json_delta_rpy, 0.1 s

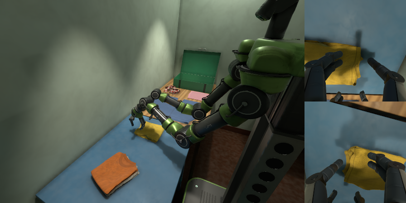R 671 -117 84, 4 3 -100, -95 -31 -5, 59, tips 0 -39 146, 12 38 147, -12 38 146. L 672 21 84, 4 0 -100, 100 1 4, 59, tips 0 39 146, 12 -38 146, -12 -38 147. Base. Camera 210 761 742, 37 -81 -46, -90 -43 2

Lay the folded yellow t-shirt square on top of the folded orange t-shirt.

{"right": {"position": {"x": 0.6, "y": 1.4, "z": -2.5}, "rotation": {"roll": -0.1, "pitch": 0.7, "yaw": 0.2}, "grip": 0.48, "thumb": {"thumb_x": 0.0, "thumb_y": -1.4, "thumb_z": 0.0}, "index": {"index_x": 0.0, "index_y": 1.1, "index_z": 0.0}, "middle": {"middle_x": 0.0, "middle_y": 1.3, "middle_z": 0.0}}, "left": {"position": {"x": 0.3, "y": -0.2, "z": -2.5}, "rotation": {"roll": -0.1, "pitch": 0.7, "yaw": 0.0}, "grip": 0.46, "thumb": {"thumb_x": 0.0, "thumb_y": -1.6, "thumb_z": 0.0}, "index": {"index_x": 0.0, "index_y": 2.2, "index_z": 0.0}, "middle": {"middle_x": 0.0, "middle_y": 1.8, "middle_z": 0.0}}}
